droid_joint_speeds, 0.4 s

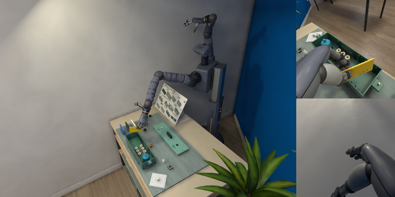R joints 163 12 -54 73 88 -104 36, 220 9 826, 68 7 -73, 59 54 60, 96, tips 15 -12 123, 21 106 124, 4 106 125, -13 107 122, -28 104 102. L joints 113 37 111 81 -93 -18 11, 262 849 175, 38 28 -88, 63 -78 2, 0, tips 16 -41 124, 23 -54 125, 8 -53 125, -10 -43 56, -22 -42 51. Torso joints 695. Base. Camera -627 1667 1219, 56 -63 -53, -78 -62 -10

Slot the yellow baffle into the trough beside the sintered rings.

[0.02, -0.01, 0.00, -0.03, 0.00, -0.01, -0.01, 0.00, 0.000, 0.000, 0.000, 0.000, 0.000, 0.000, 0.000, 0.000, 0.000, 0.000, 0.000, 0.000, 0.000, 0.000, 0.000, -1.01, 0.17, -0.44, -0.71, -0.54, -0.81, 2.11, 1.00, 0.000, 0.000, 0.000, 0.000, 0.000, 0.000, 0.000, 0.000, 0.000, 0.000, 0.000, 0.000, 0.000, 0.000, 0.000, -0.004, 0.000, 0.000, 0.000]
